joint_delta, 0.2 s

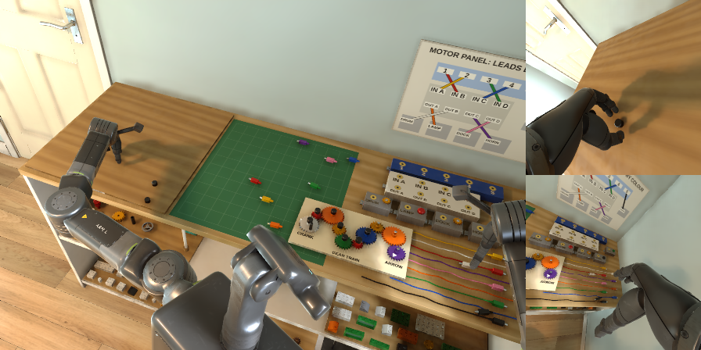R joints 122 41 -72 87 -101 97 -136, 564 -215 324, 0 0 -100, 100 0 0, 96, tips 15 -12 123, 21 106 124, 4 106 125, -13 107 122, -28 104 102. L joints 114 104 -101 63 69 -57 29, 272 850 37, 1 0 -100, -42 -91 0, 36, tips 15 -21 125, 23 -72 126, 6 -72 126, -10 -41 66, -21 -39 60. Torso joints 179. Base. Camera -156 -222 1058, 51 47 -72, 71 -71 4

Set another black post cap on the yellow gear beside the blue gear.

L496498482494510519503482t500489500i500511500m500511500r500500500l500500500 B500500500
